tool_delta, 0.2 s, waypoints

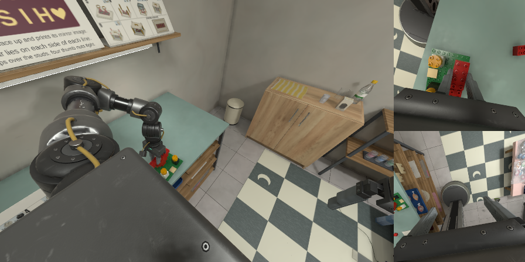R 328 290 32, 0 100 0, 77 0 -64, 110. L -214 628 360, -11 98 -17, -85 0 52, 30. Base. Head 40 47. Camera 720, 1 74 67, 100 -1 0

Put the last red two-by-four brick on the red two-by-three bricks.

R500500500500500500500 L496499505500501501470 B500500500
